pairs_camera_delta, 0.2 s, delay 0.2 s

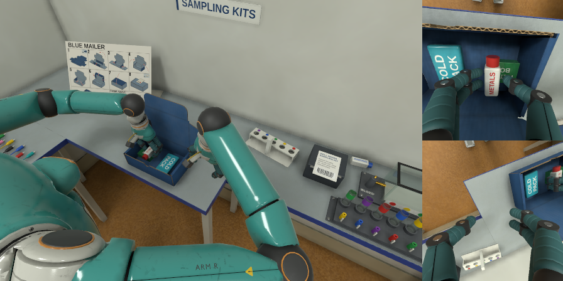R -16 76 711, -9 48 87, -68 -67 30, 59, tips 0 -39 145, 12 38 147, -12 37 146. L -238 37 910, 2 63 78, -88 -36 31, 34, tips 0 26 145, 12 -25 146, -12 -25 147. Base. Camera 724, -1 -69 -72

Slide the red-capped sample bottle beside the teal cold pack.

R: position x=+0 y=+0 z=+0 grip=+1 thumb thumb_x=+0 thumb_y=+0 thumb_z=+0 index index_x=+0 index_y=+0 index_z=+0 middle middle_x=+0 middle_y=+0 middle_z=+0 | L: position x=+0 y=+0 z=+0 grip=-11 thumb thumb_x=+0 thumb_y=-6 thumb_z=+0 index index_x=+0 index_y=+6 index_z=+0 middle middle_x=+0 middle_y=+7 middle_z=+0 | base forward=+0 left=+0 turn_left=+0.0
